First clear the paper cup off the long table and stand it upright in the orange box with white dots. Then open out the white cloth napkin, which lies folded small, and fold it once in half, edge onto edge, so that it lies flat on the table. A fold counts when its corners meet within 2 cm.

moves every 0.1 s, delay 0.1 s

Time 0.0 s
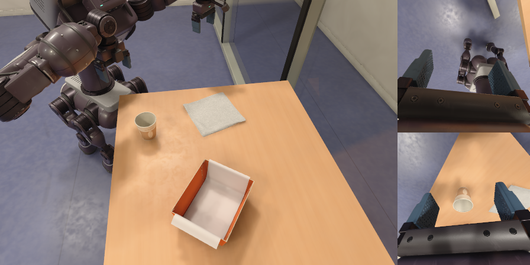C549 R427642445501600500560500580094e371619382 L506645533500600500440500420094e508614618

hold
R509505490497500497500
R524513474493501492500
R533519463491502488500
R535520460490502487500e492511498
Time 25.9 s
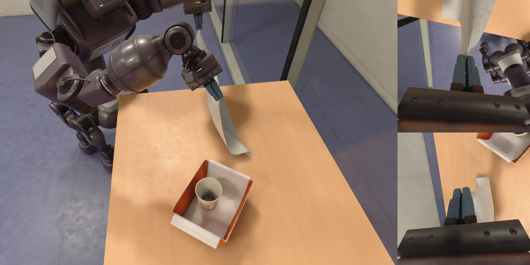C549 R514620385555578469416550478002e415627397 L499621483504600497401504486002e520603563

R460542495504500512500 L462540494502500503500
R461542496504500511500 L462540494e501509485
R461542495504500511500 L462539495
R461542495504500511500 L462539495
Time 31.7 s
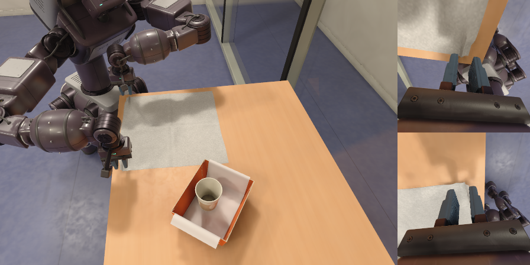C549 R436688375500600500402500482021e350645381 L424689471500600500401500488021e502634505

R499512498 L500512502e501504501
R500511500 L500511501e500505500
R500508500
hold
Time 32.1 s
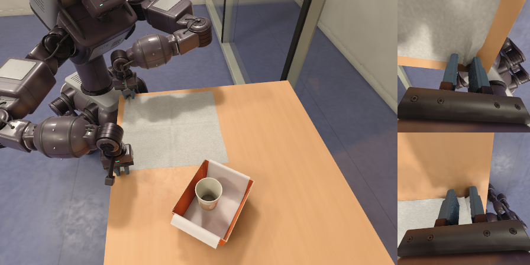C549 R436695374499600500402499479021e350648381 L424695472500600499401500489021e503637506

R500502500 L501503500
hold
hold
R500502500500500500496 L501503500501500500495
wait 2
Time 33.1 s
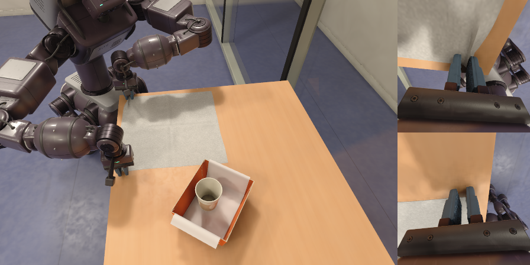C549 R436695374500600500402500479013e350648381 L424695472500600499401500489013e503637506

R500502500500500500497 L500503500501500500497
R500502500500500500497 L500503500501500500497
L500503500501500500497
hold
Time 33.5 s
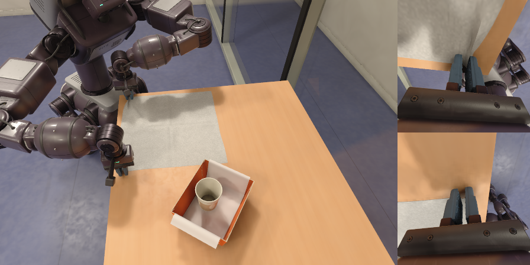C549 R436695374500600500402500479010e350648381 L424695472500600500401500489010e503637506

L501503500500500500505
hold
R500502500500500501497
hold
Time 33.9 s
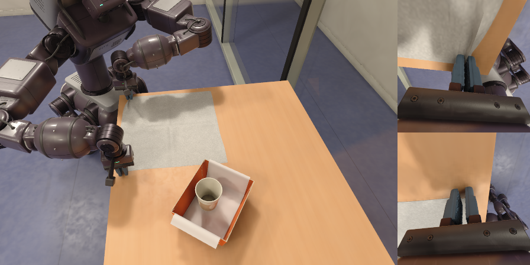C549 R436695374500600500402500479010e350648381 L424695472500600499401500489005e503637506

hold
R499502500500500500495
R499502500500500500509
hold
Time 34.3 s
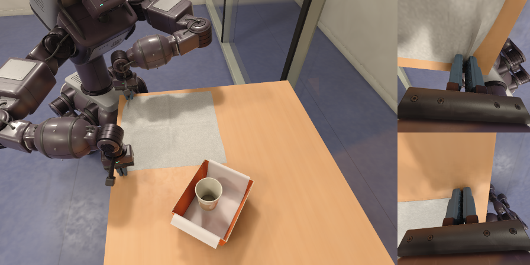C549 R436695374500600500402500479002e350648381 L424695472500600499401500489009e503637506

R500502499
hold
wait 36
R500502500500500500497 L501503500501500500497
hold
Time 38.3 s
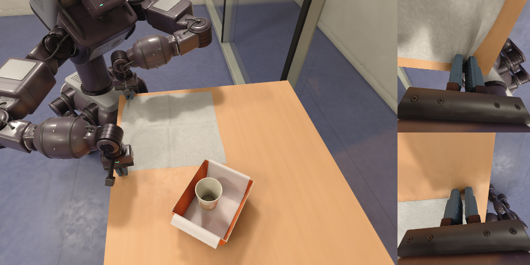C549 R436695374500600500402500479009e349648381 L424695472500600499401500489009e503637506

hold
L500503500500500500505
R500502499500500501505
hold
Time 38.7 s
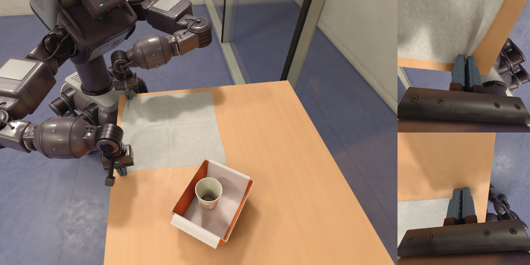C549 R436695374500600500402500479003e349648381 L424695472500600499401500489004e503637506

hold
R500502500500500500495 L501503500501500500495
hold
hold
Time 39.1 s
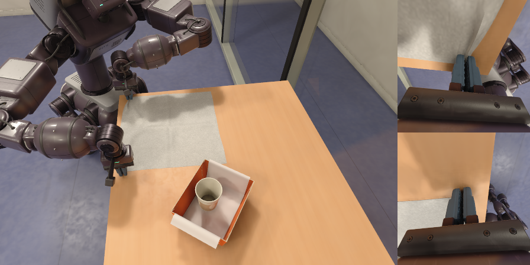C549 R436695374500600500402500479005e349648381 L424695472500600500401500489005e503637506

hold
hold
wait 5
R516486501496501497500 L516487502
R532470503493501494500 L531471504
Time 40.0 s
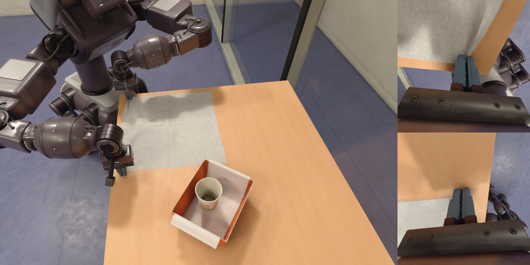C549 R436695374500600500402500479002e349648381 L424695472500600500401500489002e503637506

R540460505491501492500 L538462505
R537461504491501492500 L536462504500500500500
R537463503492501494500 L536463503
R538464504491501496500 L537464504e516476534
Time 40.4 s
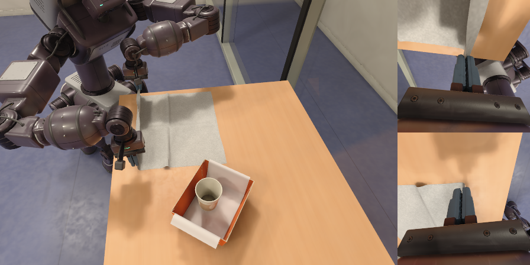C549 R451680375511599488402508480002e360648381 L439681474500600500401500489002e512628519

R537463503490502498500 L536464504e513477534
R536463503490502500500 L535463504
R536464503490502501500 L535465504
R537469504490502501500e540480508 L535470504500499500500
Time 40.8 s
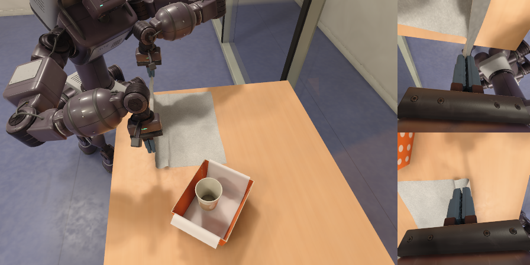C549 R467663377513596475402508481002e378645382 L454665476500600500401500489002e518619534

R537480504491502500500e536478509 L536480504
R536492504491501498500e531488510 L536492505
R536509505493501497500 L535508504
R536524505495501496500 L536523503
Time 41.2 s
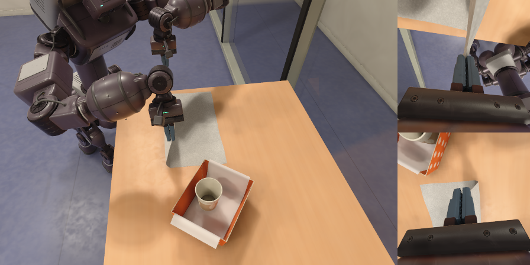C549 R483654379512591461402506483002e394637386 L470655478500600499401500489002e521616547

R537534505495500495500 L537532504
R537537505495500495500 L536535504e506516521
R536536506495500495500 L535535505
R536537506495500494500 L536536504
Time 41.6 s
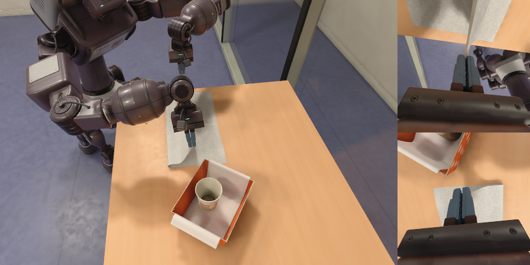C549 R499666381517587454402510483002e406644392 L485668480500600500401500489002e525623557

R537538506495500494500 L536537504
R535537505495500495500 L534536504
R530531503493500494500 L529531504
R524525500490500493500 L523526503
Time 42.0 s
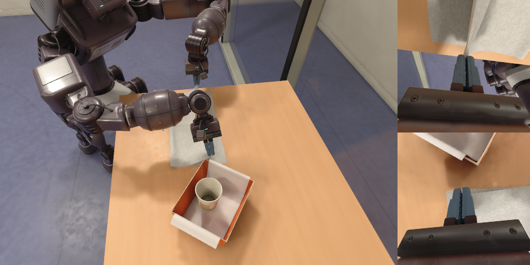C549 R515682383523582448403516483002e417652400 L501683482500600500401500489002e526631564

R519521498488500492500 L518523502e500507504
R516518497487500493500 L516520502
R509511497492500495500 L509512502
hold
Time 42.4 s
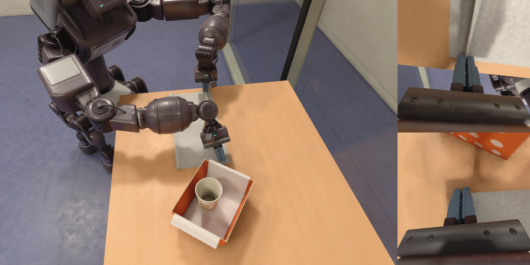C549 R524691383531569435405523479002e423657405 L510693483500600499401500489002e526635566

R500506498 L500502500501500500500
hold
hold
hold
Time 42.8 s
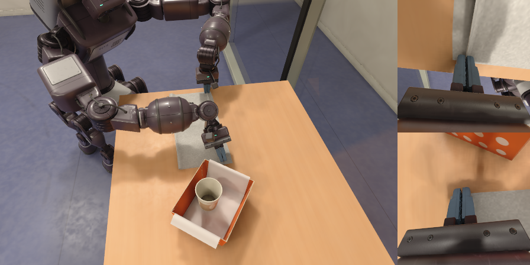C549 R525690383533567433406525479002e423657406 L510694483500600500401500488002e526635566

hold
R499503498507502507523 L499498500501500500518
R499501498514503514540 L498496499501500500538
R499497498516503516540 L498496499
R498494499515503515540 L498496500
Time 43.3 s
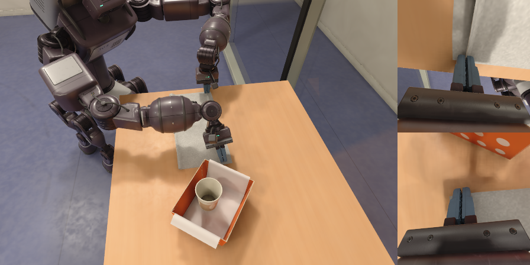C549 R525691383524576440403517483002e426655408 L510694483500600500401500488005e526635566

R502498498510502509540 L501499500
R507505497504501503528 L505504501
R512506498499500497500 L510506502
R517501502496500492496 L514502502
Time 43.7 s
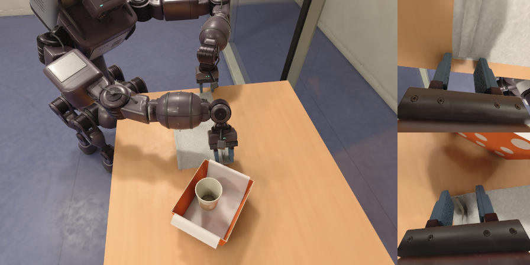C549 R525690382511587451401506487046e434651416 L511694483500600500401500488040e526635566

R519497504495500490500 L514499503
R519497504495500490492 L514500503
R519499503495500491500 L515502502
R517498503496500492500 L513499501
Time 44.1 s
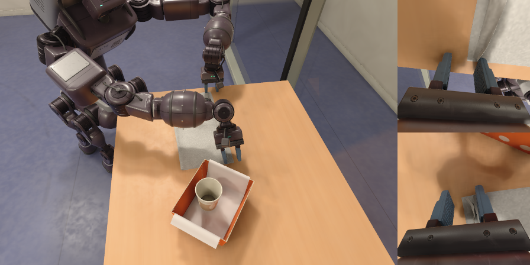C549 R533690383522581446402518487038e437652419 L517694484500600500401500488040e526635568

R505489505499500499500 L503487499
R492481506503500507500 L491474495
R486477506506500512500 L485467493e499484494
R486481506507500512500 L486470493e499484493
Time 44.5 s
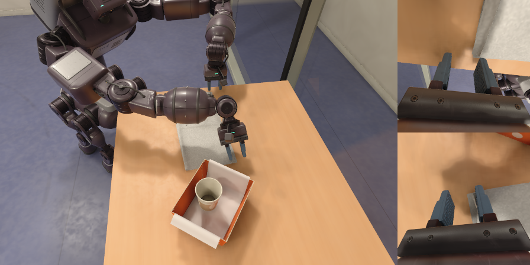C549 R536685385523580445403519487038e438649421 L518689483500600500401500488040e526633568

R492489504504500508500 L492483496
hold
R500501500 L500501500
R500500500
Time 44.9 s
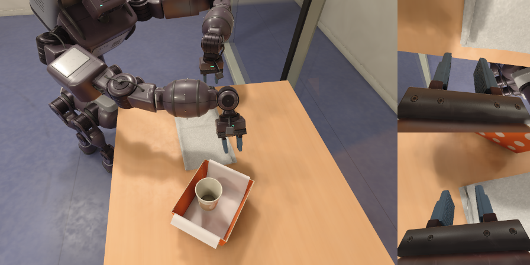C549 R532680387513586450401508487038e439645422 L514681482500600500401500489040e526629566

R498496500501500500500 L499497500
R491479504504500500500 L499489504
R482461508507500500500 L498480508
R474454509508500501500 L496474510
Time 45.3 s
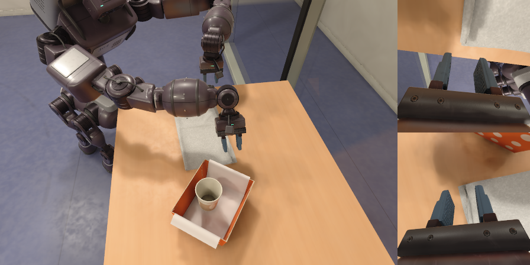C549 R530677387513587452401508487038e438644419 L514679482500600501401500489040e526628567

R469460509509499501512 L495476512500500500512
R461473504510499502500 L497481512
R453483500511500504523 L497483513500500500522
R447488498511501504500e459499467 L496483514
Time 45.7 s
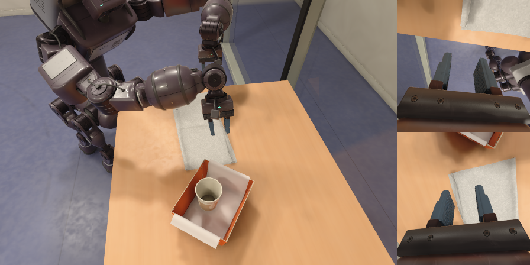C549 R517660391513592464401509487038e426639406 L513669487500600500401500488040e525624572

R445491498511500504529e452490466 L495484515500500500533
R443493497511500504500e448481468 L495485514
R443495498511500504511e447479472 L496486514500500501517
R443493498512500504500e448485477 L496486515
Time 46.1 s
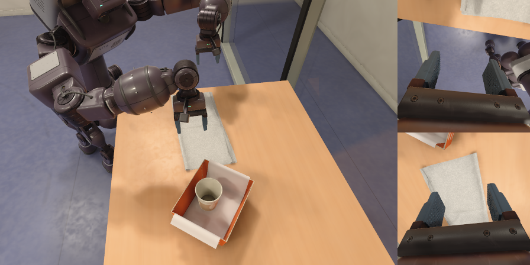C549 R494655390508597478401505489072e407635392 L511662493500600500401500488073e524621578

R442493498512501504512e449489482 L495485515500500500510
R443494497511501504500e449492485 L495485514
R447493498510500504500e453494489 L496486514
R467496499507500503500 L498493509
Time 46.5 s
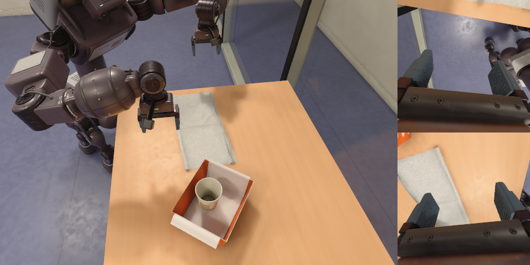C549 R469652389503600494401503490094e384630383 L509655500500600499401500488094e523618584

R488499500
L501501500
R500501500
hold
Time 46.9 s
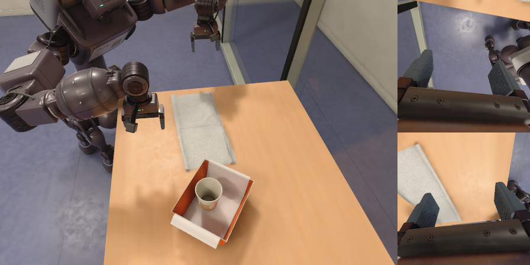C549 R461651388501600500401501490094e377629382 L508653502500600500401500488094e522617586

hold
hold
hold
hold
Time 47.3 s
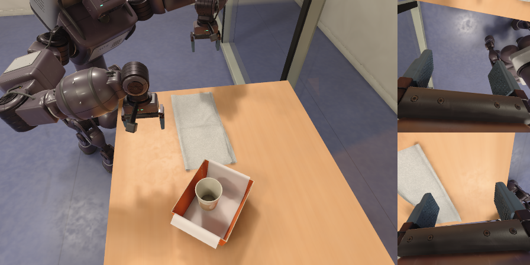C549 R461651388501600500401501490094e377629382 L508653502500600500401500488094e522617586

hold
hold
hold
hold
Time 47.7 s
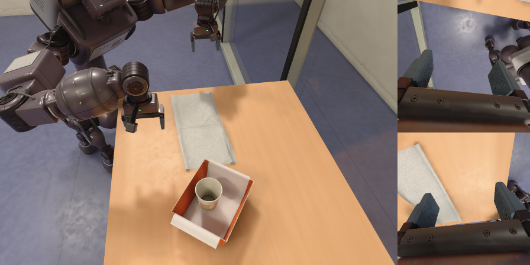C549 R461651388501600500401501490094e377629382 L508653502500600500401500488094e522617586

hold
hold
hold
hold
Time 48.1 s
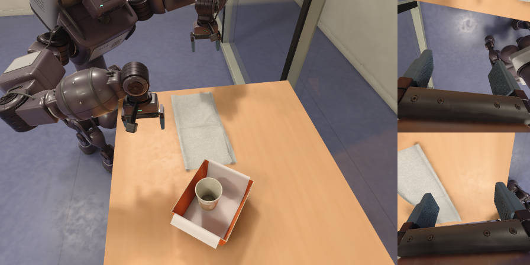C549 R461651388501600500401501490094e377629382 L508653502500600500401500488094e522617586

done
